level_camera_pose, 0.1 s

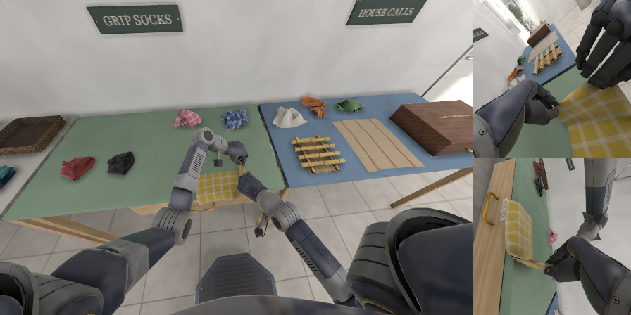R 40 593 325, 3 71 71, -88 -32 35, 0, tips 16 38 126, 21 52 126, 3 50 126, -12 47 122, -28 49 109. L 17 601 438, 15 99 5, -95 15 -27, 0, tips 15 -40 125, 23 -54 126, 4 -53 127, -12 -47 121, -28 -49 109. Base. Camera 1492, 0 79 61, 100 0 0
R510648331503571571412468535000t500500500i500500500m500500500r500500500l500500500 L504650359515599505405515473000t500500500i500500500m500500500r500500500l500500500 B500500500

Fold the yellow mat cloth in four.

R504644330505570571406479528000t501520493i499487495m502495496r500499500 L499647358516599505405517473000t503466482i496520490m501512493
